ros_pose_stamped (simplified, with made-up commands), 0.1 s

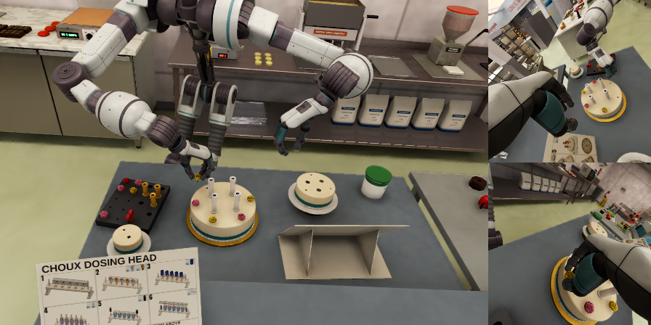R 497 237 145, -1 0 -100, -63 77 0, 17, tips 22 39 153, 30 76 154, 6 76 154. L 492 562 374, 0 0 -100, -71 71 0, 28, tips 21 -34 153, 30 -82 155, 6 -82 155. Base. Camera 1443 704 1021, -76 -23 -61, -35 93 8
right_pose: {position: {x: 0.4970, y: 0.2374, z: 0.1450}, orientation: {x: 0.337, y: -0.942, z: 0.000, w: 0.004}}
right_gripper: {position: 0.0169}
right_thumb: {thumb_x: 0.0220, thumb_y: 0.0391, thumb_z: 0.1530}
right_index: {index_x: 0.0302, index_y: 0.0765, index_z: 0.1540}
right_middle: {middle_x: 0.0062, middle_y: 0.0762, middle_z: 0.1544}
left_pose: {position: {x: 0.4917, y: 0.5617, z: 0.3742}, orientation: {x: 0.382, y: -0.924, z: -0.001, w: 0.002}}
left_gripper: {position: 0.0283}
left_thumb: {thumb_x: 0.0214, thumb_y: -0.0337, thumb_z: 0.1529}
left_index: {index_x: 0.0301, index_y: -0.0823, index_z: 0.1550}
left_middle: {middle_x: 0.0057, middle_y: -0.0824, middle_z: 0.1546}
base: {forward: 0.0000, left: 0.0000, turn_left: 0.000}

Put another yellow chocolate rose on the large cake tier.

right_pose: {position: {x: 0.4903, y: 0.2714, z: 0.1460}, orientation: {x: 0.378, y: -0.926, z: 0.000, w: 0.004}}
right_gripper: {position: 0.0018}
right_thumb: {thumb_x: 0.0227, thumb_y: 0.0480, thumb_z: 0.1504}
right_index: {index_x: 0.0299, index_y: 0.0712, index_z: 0.1524}
right_middle: {middle_x: 0.0065, middle_y: 0.0716, middle_z: 0.1526}
left_pose: {position: {x: 0.4915, y: 0.5616, z: 0.3742}, orientation: {x: 0.382, y: -0.924, z: 0.000, w: 0.001}}
left_gripper: {position: 0.0281}
left_thumb: {thumb_x: 0.0210, thumb_y: -0.0332, thumb_z: 0.1528}
left_middle: {middle_x: 0.0058, middle_y: -0.0826, middle_z: 0.1540}
